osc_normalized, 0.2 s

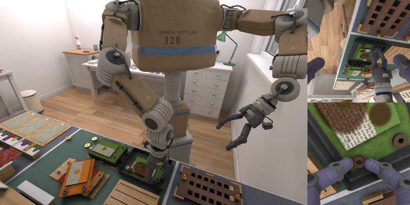R 396 -215 23, 1 0 -100, -34 94 0, 16, tips 0 -16 146, 0 16 146. L 413 36 195, -21 -53 -82, 93 -37 0, 95, tips 0 56 146, 0 -55 147. Base. Camera 735 -343 560, -84 26 -48, 29 96 1

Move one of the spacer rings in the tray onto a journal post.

[0.000, 0.000, 0.000, 0.000, 0.000, 0.000, 1.00, 0.000, 0.029, 0.000, 0.000, -0.026, 0.000, 0.000, 0.000, 0.000, 0.000, 0.000, 0.000, -0.51, 0.000, 0.000, 0.000, 0.000, 0.000, 0.000, 0.000, 0.000, 0.000]
